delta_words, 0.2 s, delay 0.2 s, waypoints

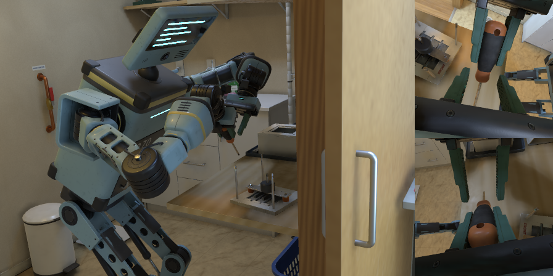R 36 355 1376, 27 71 65, 92 1 -39, 31. L 57 352 1413, -42 73 -54, -86 -13 50, 46. Base. Camera 542, -2 26 97, 100 7 0

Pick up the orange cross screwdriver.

R up 1 near 1 cw 1 close 31 L right 7 up 11 away 8 tipaway 1 B500500500
